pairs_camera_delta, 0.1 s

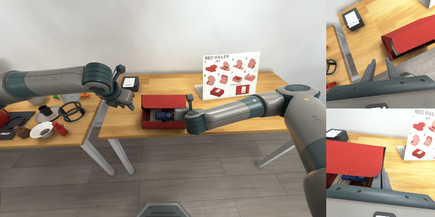R 117 -2 698, 1 -21 98, 100 3 0, 2. L -172 -9 605, 6 31 95, 96 23 -13, 37. Base. Head 0 46. Camera 612, 0 -69 -72

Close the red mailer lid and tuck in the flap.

R: position x=+0 y=+1 z=+1 rotation rx=-0.5 ry=+0.1 rz=+0.0 grip=+1 | L: position x=+3 y=-28 z=-28 rotation rx=-3.6 ry=+6.1 rz=+10.7 grip=+5 | base forward=+0 left=+0 turn_left=+0.0 | head pan=-0.1 tilt=-0.1
